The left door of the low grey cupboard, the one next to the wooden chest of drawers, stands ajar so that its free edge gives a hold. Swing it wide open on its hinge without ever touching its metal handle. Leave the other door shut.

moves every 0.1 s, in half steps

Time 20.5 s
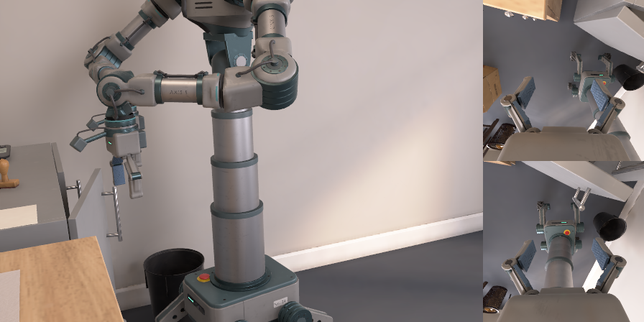C516 R420602626501600500451500587096e391539701 L435592535500600500451500587096e515537534

R501498502 L501496502
B497502503
B490509510
B480517520
B471525530
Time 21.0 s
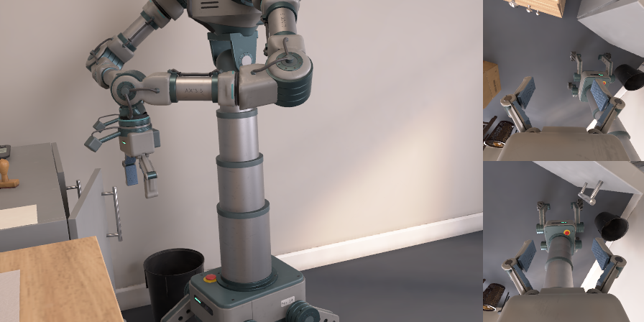C516 R425602624501600500448501586096e395539697 L443592533501600499448501585096e524536534

R513494495 B463531539
L512500493 B457536544
B453538547
B451538550
B452537549
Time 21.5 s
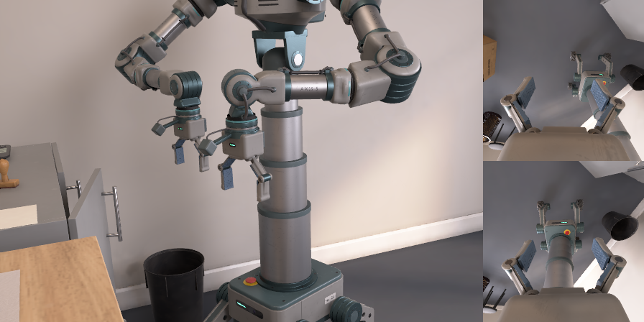C516 R468602606500600500433500574096e421539675 L503592521500600500433500574096e576536537

B455535546
B460531541
B467525533
B476519525
B486512515
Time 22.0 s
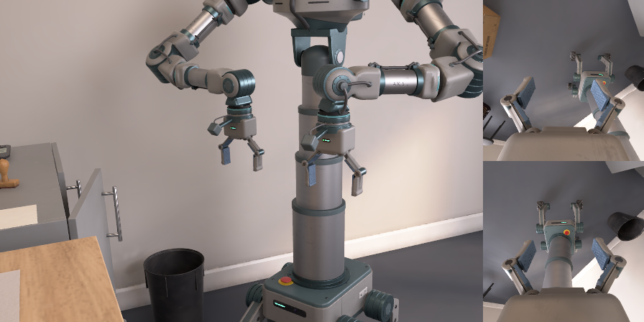C516 R497602601500600500425500566096e443539663 L542592521499600500424500565096e616537547

hold
hold
hold
hold
hold
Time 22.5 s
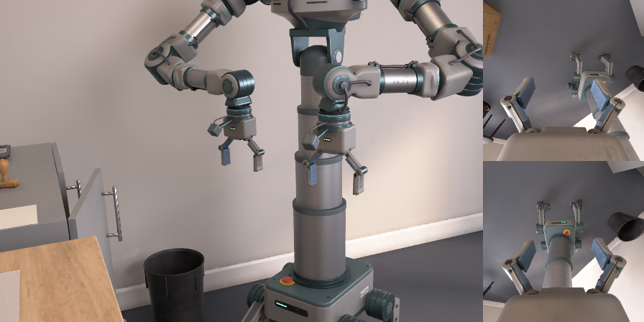C516 R497602602501600500424501565096e445539663 L543592522500600500424501565096e618537548

hold
hold
hold
hold
hold
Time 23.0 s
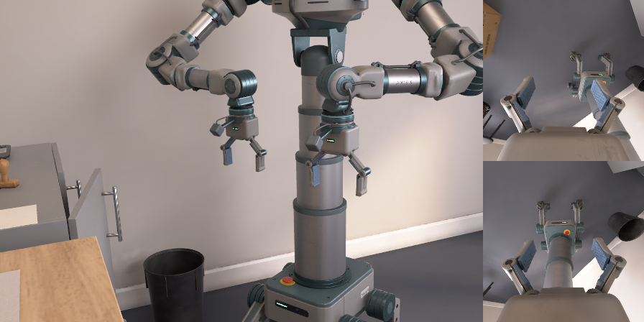C516 R498602601500600500424500565096e446539661 L544592521500600500424500565096e619537548

R488496509500508500460
R474494511500516500460
R454490519500528500460
R434488524500542500462
R417488530498552501500
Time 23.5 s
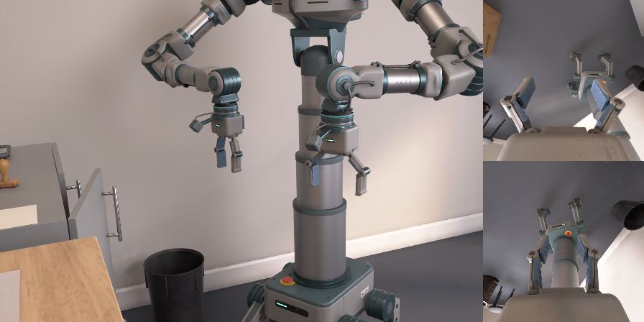C516 R486600605501600500444500583050e441537669 L544592521500600500424500565096e619537548

R407486536498558501500
R403486537500562500500
R400488536500564500500
R399488537500564500500
R399488539500566500500
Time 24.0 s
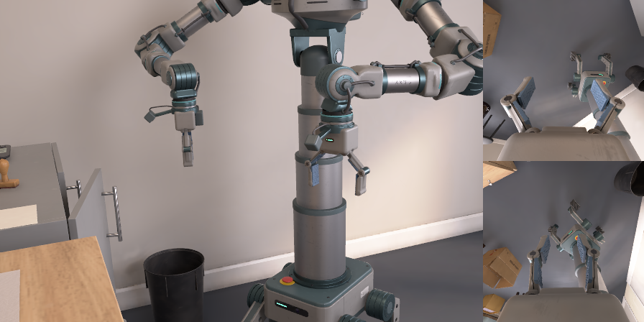C516 R458597615501600500501500600050e434531689 L544592521500600500424500565096e619537548

R399490539501566502500
R399490537501564502500
R399492537500564500500
R399492537500564500500
R399494537501564502500
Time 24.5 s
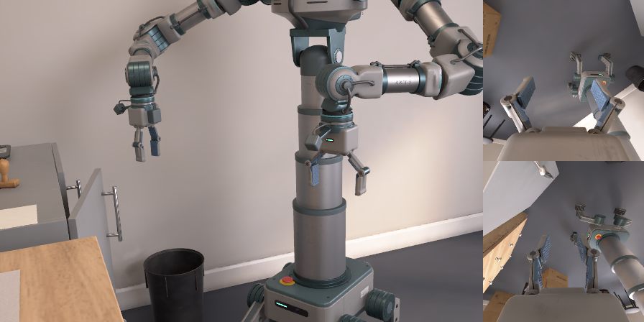C516 R430595624501600500560499580050e431524702 L544592521500600500424500565096e619536548

R401494538501564502500
R402496536499564503500
R402498536499562503500
R412502534501558502500
R422506531501552502500
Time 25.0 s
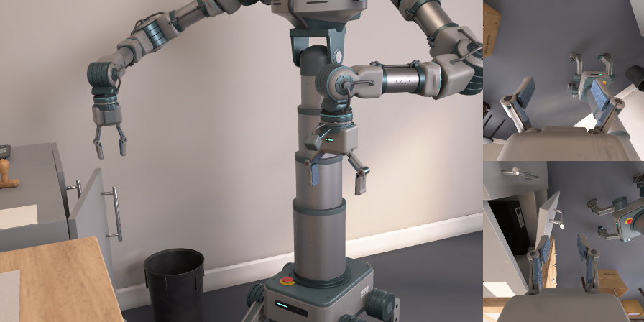C516 R406596633501600500592499538050e430520706 L544592521500600500424500565096e619536548

R434510524501544502500
R447512519501536502500
R468512512499524503500
R487510505499514503500
R497506503
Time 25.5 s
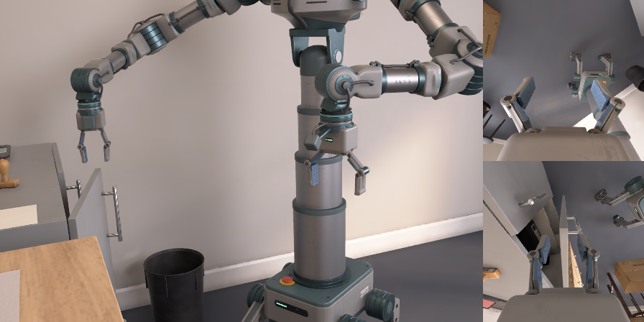C516 R393600637500600500600500508050e431522705 L543592521500600500424500565096e619536548

R501500502
R503496501500500500500
hold
R502500499
R504512499
R506528498
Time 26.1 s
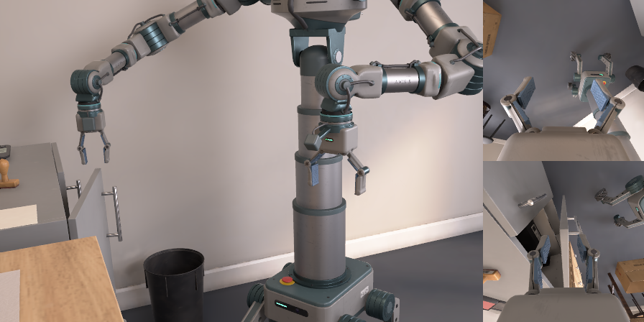C516 R393602637500600500600500508050e431523704 L544592521500600500424500565096e619536548

R506542498
R506546498
R504536499
R503524501
R501510502
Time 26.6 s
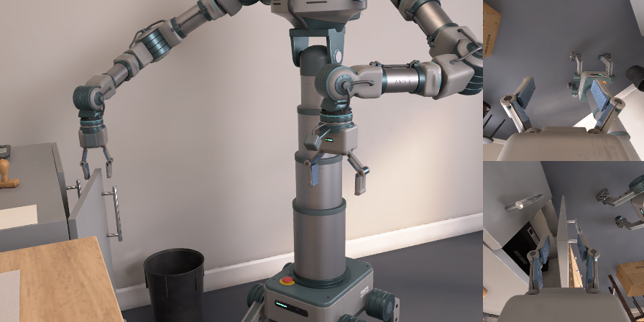C516 R393612636500600500600500508050e433527700 L543592521500600500424500565096e619536548

hold
hold
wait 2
R504494501
R504492501
hold
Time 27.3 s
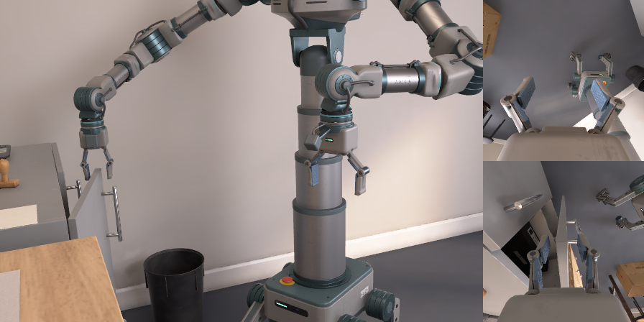C516 R394612636500600500600500508050e433527700 L544592521500600500424500565096e619536548

hold
hold
R503496501500500500465
hold
hold
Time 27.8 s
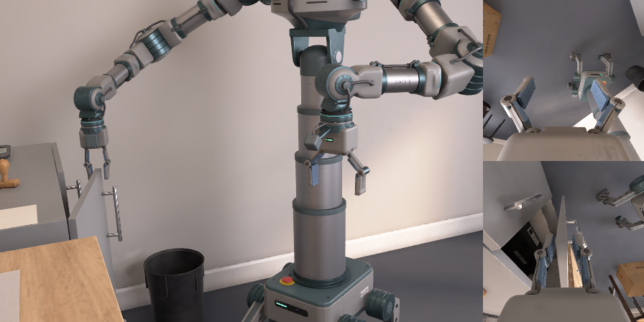C516 R394612636500600500600500508023e433527700 L544592521500600500424500565096e619536548

hold
hold
hold
R506498500500502500500
R518498502500504500500
R535498502500510500500
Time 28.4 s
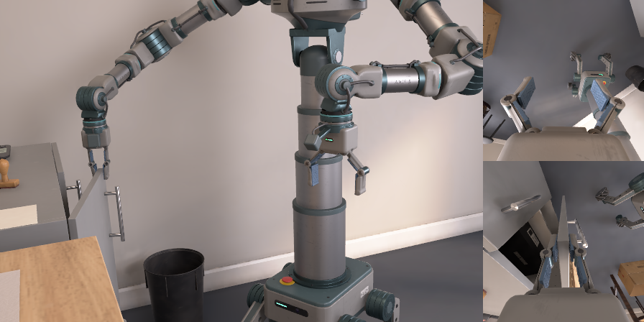C516 R395612636500600500600500506018e433527701 L543592521500600500424500565096e619536548

R555498504500516500500
R575498500500522500500
R592498496500526500500
R603498490500530500500
R606498483499532498500
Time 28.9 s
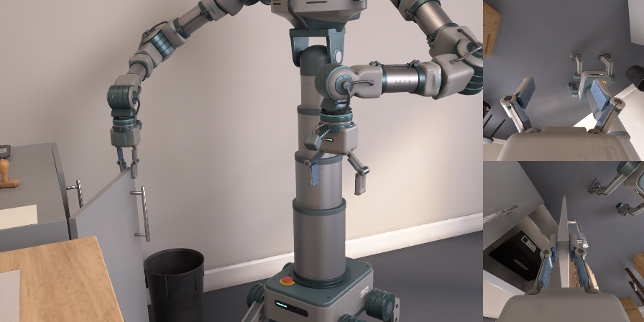C516 R416612636499600501599501485018e435528708 L543592522500600500424500565096e619536548

R606498476499532498500
R606498470497532499500
R606498464498532501500
R601498457500532500507
R599498451499532498500
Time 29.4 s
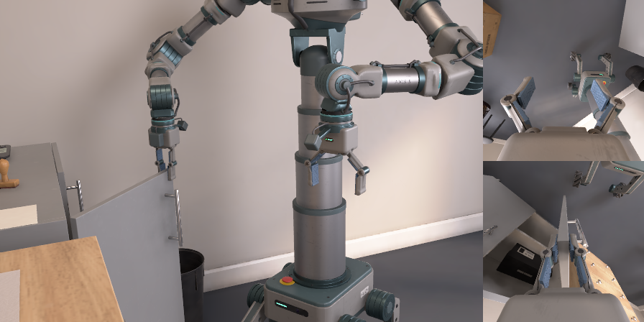C516 R447612627500600501588501453018e440537705 L544592521500600500424500565096e619537548

R595498444497532499500
R591498439498532501500
R589500434498534501500
R583500429497534499500
R577500425497532499500
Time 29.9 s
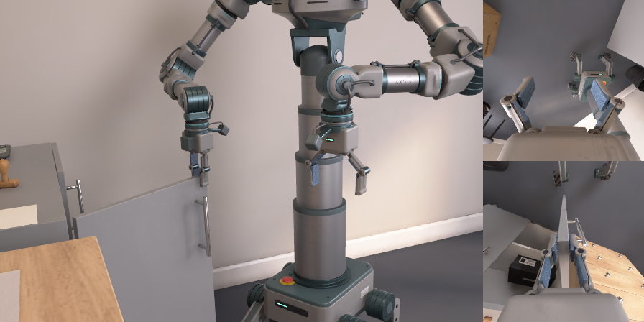C516 R468612612500600500572500430018e450550689 L544592521500600500424500565096e619537548

R573500420500532500500
R567500416500532500500
R560500412498532501500e546514409
R553498411498532501500e533496405
R547498408498532501500e530484402
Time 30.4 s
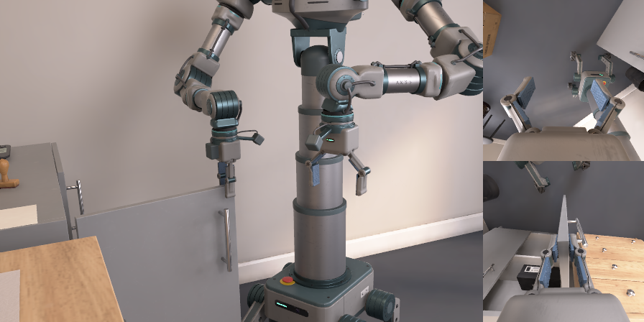C516 R488612586500600501544501410018e463555664 L544592521500600500424500565096e619537548

R539498409498530501500e539484409
R534498413498528501500e545482413
R526498420497526499500e536472419
R520496427497524499500e535468426
R514496440498520501500
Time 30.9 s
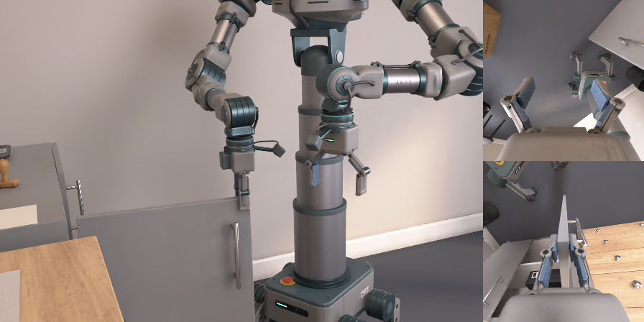C516 R497612563500600501520501402018e474549641 L544592521500600500424500565096e619537548

R509496454498514501500
R504496471498510501500
R501496485
R499496496
hold
hold
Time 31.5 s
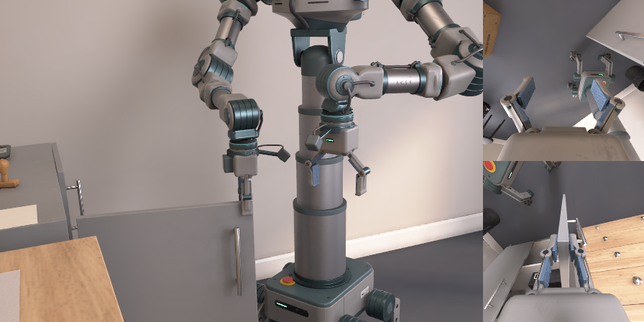C516 R498612556500600501513501401018e479546634 L544592521500600500424500565096e619537548

R499496503498500501535
hold
hold
hold
hold
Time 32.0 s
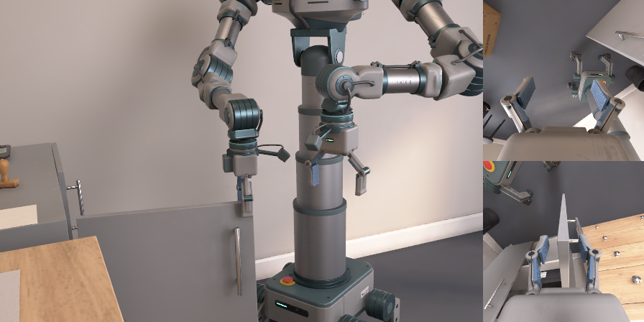C516 R498612556499600500513500401053e479546634 L544592521500600500424500565096e619537548

hold
R499490503
R499470503
R498448505
R494426513
R489414523e453478504
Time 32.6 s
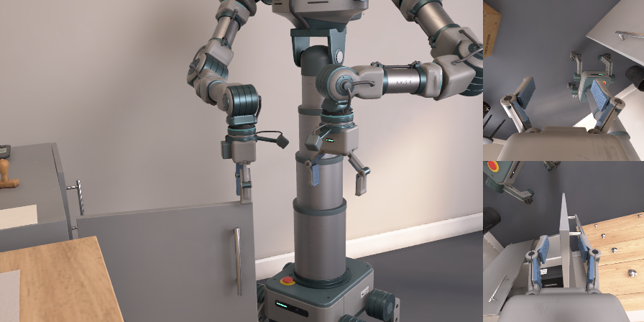C516 R497602557499600499513500401053e475545635 L544592521500600500424500565096e619537548

R479418542e433474516
R468434558e428476530
R462458571e436488547
R463478569
R470492553
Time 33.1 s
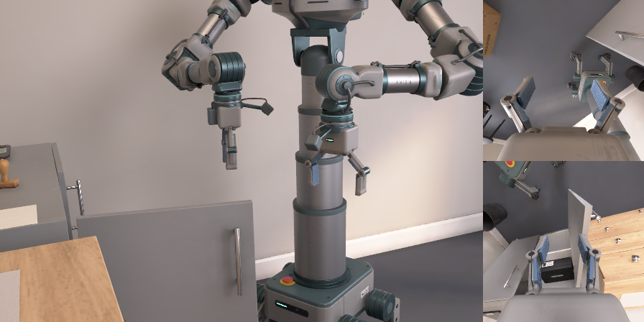C516 R489588572499600499513499401053e457541646 L544592521500600500424500565096e619536548

R483496534
R494498517
R498498507502500499500
R501498502
hold
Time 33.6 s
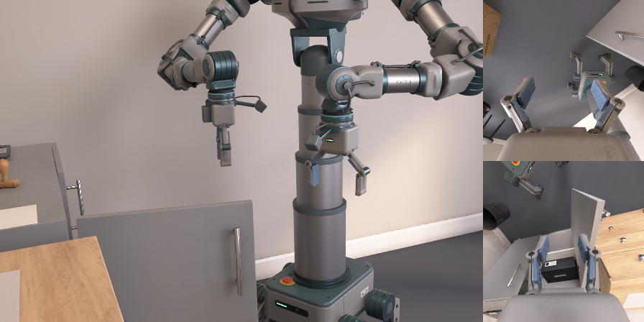C516 R487587576500600500513500401053e455542650 L544592521500600500424500565096e619536548

hold
hold
hold
hold
hold
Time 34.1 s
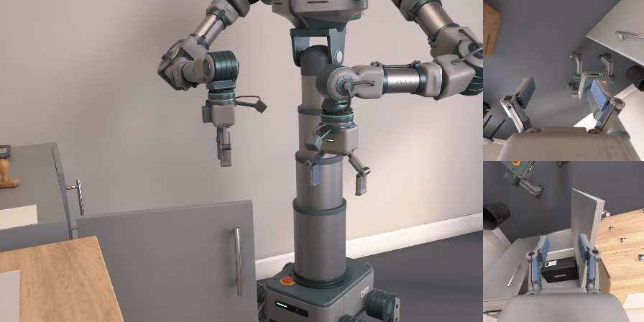C516 R487587576500600500513500401053e455542650 L544592521500600500424500565096e619536548

hold
hold
hold
hold
hold
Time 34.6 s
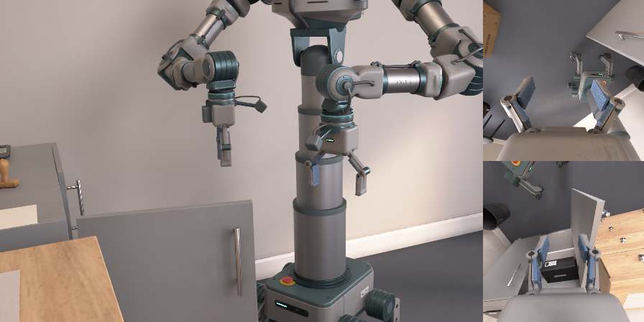C516 R487587576500600500513500401053e455542650 L544592521500600500424500565096e619536548

done
